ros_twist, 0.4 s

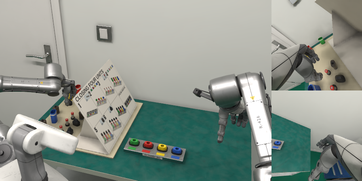R 623 -249 318, 0 0 -100, 100 0 0, 104, tips 9 -10 133, 25 112 135, 7 113 135, -11 113 131. L 560 557 121, 0 0 -100, -85 -52 1, 44, tips 14 -21 134, 25 -81 136, 7 -81 136, -11 -44 71. Base. Camera -204 -595 959, 64 59 -50, 68 -73 0

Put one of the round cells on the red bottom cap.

right_twist: {linear: {x: 0.000, y: 0.000, z: 0.000}, angular: {x: 0.00, y: 0.00, z: 0.00}}
right_gripper: {position: 0.104}
right_thumb: {thumb_x: 0.000, thumb_y: 0.000, thumb_z: 0.000}
right_index: {index_x: 0.000, index_y: 0.000, index_z: 0.000}
right_middle: {middle_x: 0.000, middle_y: 0.000, middle_z: 0.000}
right_ring: {ring_x: 0.000, ring_y: 0.000, ring_z: 0.000}
left_twist: {linear: {x: -0.002, y: 0.004, z: -0.083}, angular: {x: 0.00, y: 0.00, z: 0.00}}
left_gripper: {position: 0.045}
left_thumb: {thumb_x: 0.000, thumb_y: 0.000, thumb_z: 0.000}
left_index: {index_x: 0.000, index_y: 0.000, index_z: 0.000}
left_middle: {middle_x: 0.000, middle_y: 0.000, middle_z: 0.000}
left_ring: {ring_x: 0.000, ring_y: 0.000, ring_z: 0.000}
cmd_vel: {linear: {x: 0.000, y: 0.000}, angular: {z: 0.000}}
